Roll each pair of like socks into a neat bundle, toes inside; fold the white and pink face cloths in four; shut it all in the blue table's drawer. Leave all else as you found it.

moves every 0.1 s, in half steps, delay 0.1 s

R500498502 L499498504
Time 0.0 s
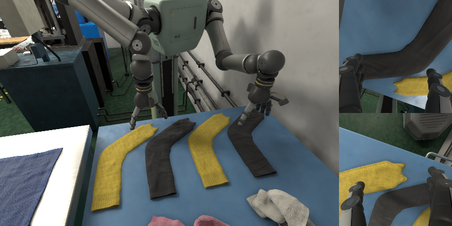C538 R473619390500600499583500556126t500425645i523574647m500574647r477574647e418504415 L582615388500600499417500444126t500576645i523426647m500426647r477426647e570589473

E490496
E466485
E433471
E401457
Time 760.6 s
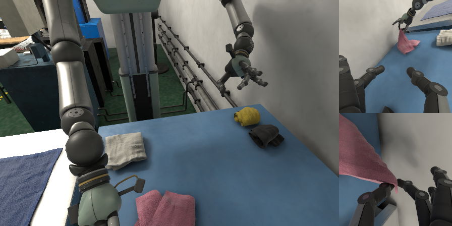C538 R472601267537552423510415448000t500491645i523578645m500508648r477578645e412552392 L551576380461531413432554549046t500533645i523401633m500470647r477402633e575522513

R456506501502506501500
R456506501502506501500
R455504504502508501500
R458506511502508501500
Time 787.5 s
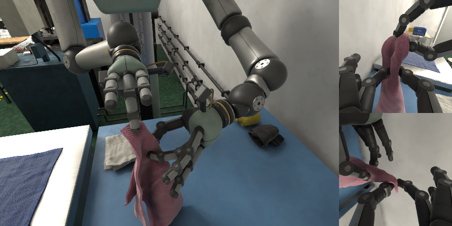C538 R484548304521535409508406466000t500491645i523578645m500508648r477578645e411560408 L489565304412517455454500589002t500511646i523422645m500492648r477416643e555538412

hold
L499496504
hold
hold
hold
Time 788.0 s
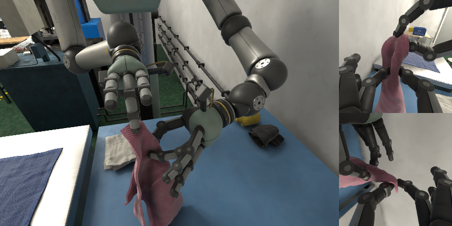C538 R484548304521535409508406466000t500491645i523578645m500508648r477578645e411560408 L489565304412517455454500589002t500511646i523422645m500492648r477416643e555538412

L497498503
hold
hold
hold
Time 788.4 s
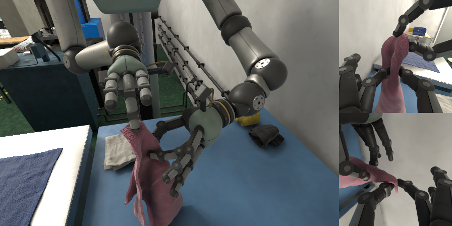C538 R484548304521535409508406466000t500491645i523578645m500508648r477578645e411560408 L489565304412517455454500589002t500511646i523422645m500492648r477416643e555538412

hold
hold
hold
hold
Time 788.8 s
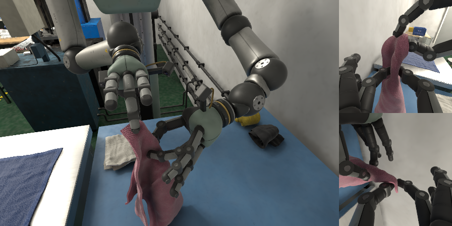C538 R484548304521535409508406466000t500491645i523578645m500508648r477578645e411560408 L489565304412517455454500589002t500511646i523422645m500492648r477416643e555538412

hold
hold
hold
hold
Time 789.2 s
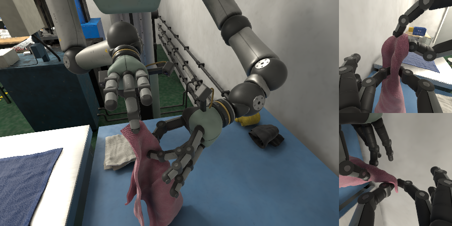C538 R484548304521535409508406466000t500491645i523578645m500508648r477578645e411560408 L489565304412517455454500589002t500511646i523422645m500492648r477416643e555538412

hold
hold
hold
hold
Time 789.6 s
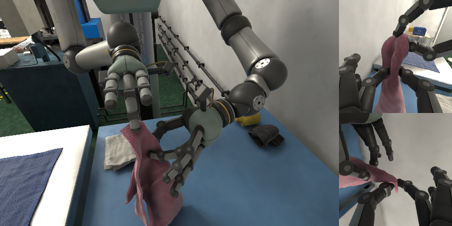C538 R484548304521535409508406466000t500491645i523578645m500508648r477578645e411560408 L489565304412517455454500589002t500511646i523422645m500492648r477416643e555538412

hold
hold
hold
hold
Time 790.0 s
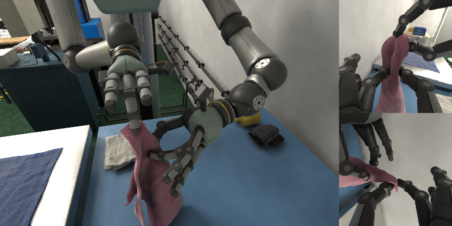C538 R484548304521535409508406466000t500491645i523578645m500508648r477578645e411560408 L489565304412517455454500589002t500511646i523422645m500492648r477416643e555538412

hold
hold
hold
R497494503t500522488i500502499m500466478r500502499
R498492501t500505495i500512494m500486490r500512494
